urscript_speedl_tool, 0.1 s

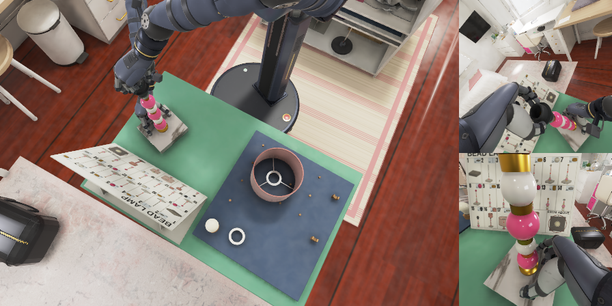R -265 1038 442, 45 81 -37, -64 0 -77, 59, tips 16 -4 124, 15 98 125, 6 43 75, -10 41 66, -22 39 59. L -253 727 432, 0 100 0, 89 0 46, 40, tips 15 -19 124, 23 -75 125, 6 -74 126, -10 -40 66, -21 -39 60. Base. Camera 1081, 0 95 30, 100 0 0

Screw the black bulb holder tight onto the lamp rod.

speedl(in_tool([0.000, 0.000, 0.000, 0.00, 0.00, 0.00]), a=5) # right
rq_move(104) # right
set_thumb([0.000, 0.000, 0.000]) # right
set_index([0.000, 0.000, 0.000]) # right
set_middle([0.000, 0.000, 0.000]) # right
set_ring([0.000, 0.000, 0.000]) # right
set_little([0.000, 0.000, 0.000]) # right
speedl(in_tool([0.005, 0.004, -0.007, 0.02, -0.01, -2.06]), a=5) # left
rq_move(148) # left
set_thumb([0.000, 0.000, 0.000]) # left
set_index([0.000, 0.000, 0.000]) # left
set_middle([0.000, 0.000, 0.000]) # left
set_ring([0.000, 0.000, 0.000]) # left
set_little([0.000, 0.000, 0.000]) # left
set_base([0.000, 0.000, 0.00])
